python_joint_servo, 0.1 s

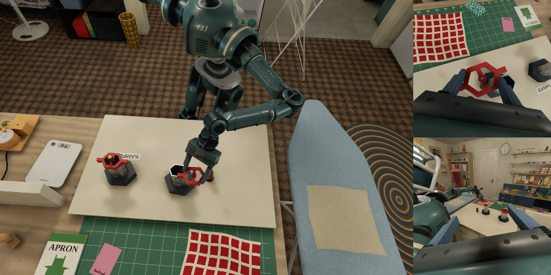R joints -4 77 55 119 -26 69 -43, 288 -261 515, 27 96 -12, 94 -24 24, 110. L joints 62 81 -55 103 -113 69 37, 513 481 210, 56 15 -82, 26 -97 0, 71. Torso joints 464. Base. Camera 716 764 980, -37 -40 -84, -76 65 2
right.servo_j([-0.067, 1.349, 0.952, 2.075, -0.448, 1.201, -0.752])
right.gripper.move(0.110)
left.servo_j([1.079, 1.418, -0.958, 1.792, -1.973, 1.209, 0.652])
left.gripper.move(0.071)
torso.move(0.464)
base.move(0.000, 0.000, 0.000)

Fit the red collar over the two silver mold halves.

right.servo_j([-0.066, 1.351, 0.952, 2.074, -0.447, 1.200, -0.752])
left.servo_j([1.156, 1.328, -1.003, 1.815, -1.977, 1.248, 0.629])
left.gripper.move(0.062)
